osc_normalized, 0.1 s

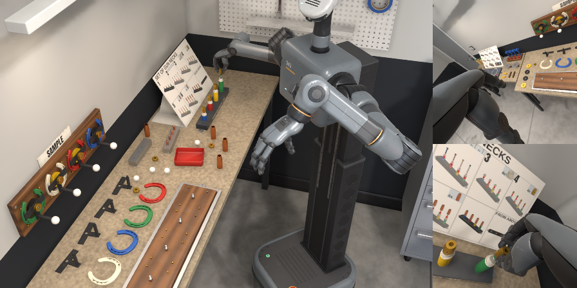R 78 -751 1020, 4 -2 -100, 46 -89 4, 10, tips 17 33 123, 25 61 125, 6 58 125, -14 42 57. L 472 380 1430, 0 0 -100, -100 0 0, 96, tips 17 13 122, 29 -106 123, 6 -107 125, -18 -107 121. Base. Camera 1051 1259 2318, -33 -71 -63, -90 44 -3

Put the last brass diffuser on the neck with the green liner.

[0.000, 0.000, -0.008, 0.000, 0.000, 0.000, 1.00, 0.000, 0.000, 0.000, 0.000, 0.000, 0.000, 0.000, 0.000, 0.000, 0.000, 0.000, 0.000, 0.000, 0.000, 0.000, 0.000, 0.000, 0.000, -1.00, 0.000, 0.000, 0.000, 0.000, 0.000, 0.000, 0.000, 0.000, 0.000, 0.000, 0.000, 0.000, 0.000, 0.000, 0.000]
